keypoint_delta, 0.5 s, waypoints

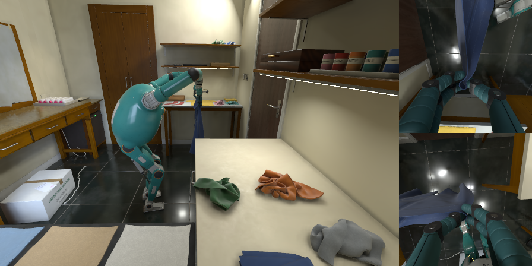R 7 341 1586, 5 100 -2, 1 -2 -100, 0, tips 0 -7 147, 12 1 146, -12 5 147. L -15 342 1925, 2 99 10, -100 2 2, 0, tips 0 5 146, 12 -8 146, -12 -8 148. Base. Camera 1347, 0 36 93, 100 -1 0

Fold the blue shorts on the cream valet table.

R560506466503499504516498497t500531480i500479487m500478487 L470505448495500493494500503t500471480i500522489m500526486 B500500500
